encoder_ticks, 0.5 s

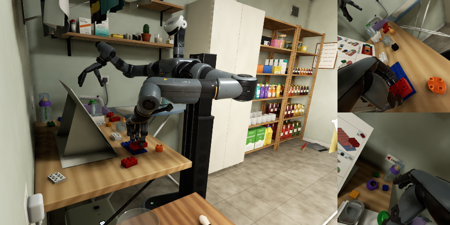R joints 53 68 -27 114 -116 91 -133, 531 -164 221, 0 0 -100, 100 0 0, 96, tips 17 -13 122, 29 106 124, 6 107 125, -18 107 121. L joints -39 77 31 128 112 -69 -61, 356 362 48, 1 0 -100, -27 96 0, 25, tips 16 -24 123, 25 -66 125, 6 -65 125, -13 -42 57. Torso joints 674. Base. Camera 512 1094 347, -35 -91 -23, -94 35 5
2654,2823,1742,3348,726,3079,538,96,17,-13,122,29,106,124,6,107,125,-18,107,121,1607,2924,2398,3500,3324,1265,1354,25,16,-24,123,25,-66,125,6,-65,125,-13,-42,57,674,0,0,2048

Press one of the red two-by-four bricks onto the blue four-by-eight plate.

2655,2823,1741,3347,725,3079,538,96,17,-13,122,29,106,124,6,107,125,-18,107,121,1617,2928,2375,3497,3322,1270,1339,11,20,-56,111,24,-48,119,6,-48,117,-13,-41,57,674,0,0,2048
